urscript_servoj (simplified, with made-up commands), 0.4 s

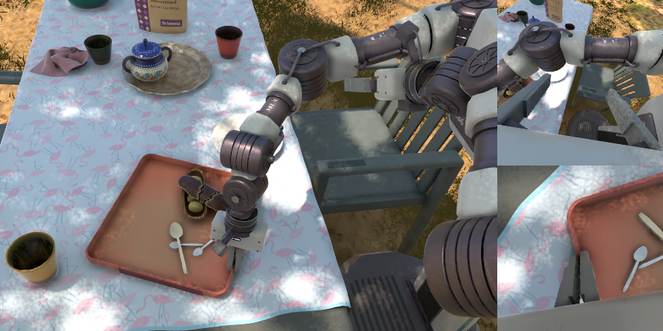R joints 77 2 -97 59 -62 -5 -100, 586 50 6, 10 23 -97, 91 -41 0, 5. L joints 101 29 -58 144 -60 3 -48, 314 -78 401, 5 -80 -60, -100 -5 -2, 101. Torso joints 676. Camera 677 536 883, -14 -66 -73, -99 15 5
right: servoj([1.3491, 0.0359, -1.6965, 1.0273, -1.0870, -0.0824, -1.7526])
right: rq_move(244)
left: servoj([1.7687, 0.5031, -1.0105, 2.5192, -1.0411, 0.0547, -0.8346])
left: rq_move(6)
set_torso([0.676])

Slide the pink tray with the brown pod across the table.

right: servoj([1.3770, 0.0690, -1.6689, 1.0994, -1.1151, -0.0903, -1.7181])
right: rq_move(146)
left: servoj([1.7853, 0.5078, -1.1179, 2.5190, -1.0081, -0.0400, -0.8475])
left: rq_move(81)
